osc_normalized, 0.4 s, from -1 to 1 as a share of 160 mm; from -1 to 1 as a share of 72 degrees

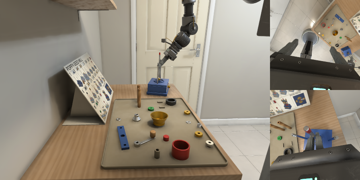R 170 -698 1037, 55 -33 -77, -51 -86 0, 7. L 455 -50 1431, 0 0 -100, 0 -100 0, 110. Base. Camera 876 193 1275, -48 -81 -34, -86 51 -1

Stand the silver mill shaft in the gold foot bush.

[-0.003, 0.000, -0.053, 0.000, 0.000, 0.000, 0.99, 0.000, 0.000, 0.000, 0.000, 0.000, 0.000, -1.00, 0.000, 0.000, 0.000]
